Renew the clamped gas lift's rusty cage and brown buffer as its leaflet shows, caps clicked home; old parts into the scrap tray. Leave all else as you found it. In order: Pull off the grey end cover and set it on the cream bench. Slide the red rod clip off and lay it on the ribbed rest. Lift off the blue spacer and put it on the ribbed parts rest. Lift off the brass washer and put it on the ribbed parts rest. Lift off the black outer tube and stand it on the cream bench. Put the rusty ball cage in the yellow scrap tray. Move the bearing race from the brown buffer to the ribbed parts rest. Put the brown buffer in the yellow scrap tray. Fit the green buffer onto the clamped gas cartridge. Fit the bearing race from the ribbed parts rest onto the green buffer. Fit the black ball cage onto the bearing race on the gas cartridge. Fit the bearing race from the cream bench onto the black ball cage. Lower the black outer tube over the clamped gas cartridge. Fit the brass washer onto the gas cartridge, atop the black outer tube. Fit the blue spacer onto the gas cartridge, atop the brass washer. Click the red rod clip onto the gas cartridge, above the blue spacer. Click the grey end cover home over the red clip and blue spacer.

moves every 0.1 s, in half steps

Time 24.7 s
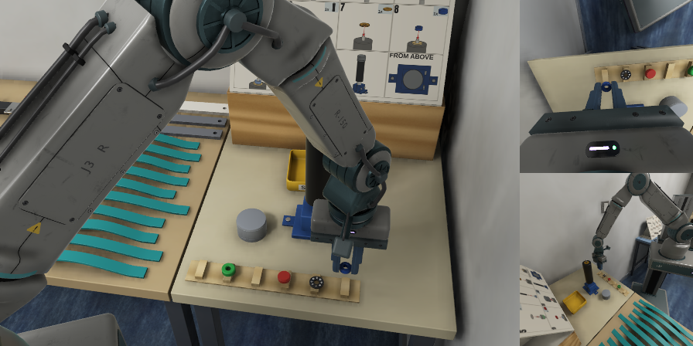C543 R526676383499600500402499518018e488544354

R500562500
R500532500
R499512499
hold
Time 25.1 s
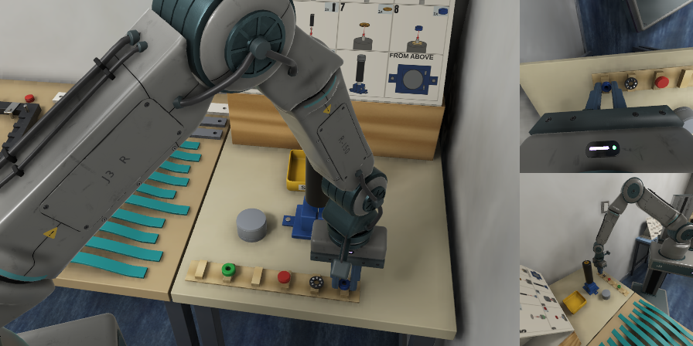C543 R526685383500600500402500518018e491550356

R499504499
hold
R499504499500498500513
hold
R500500500500500500500
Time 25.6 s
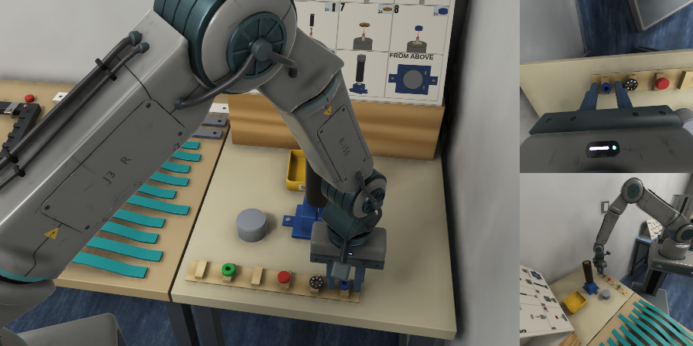C543 R526685383500600500401500517031e491550356

hold
R500488500
R500470500
R499440501
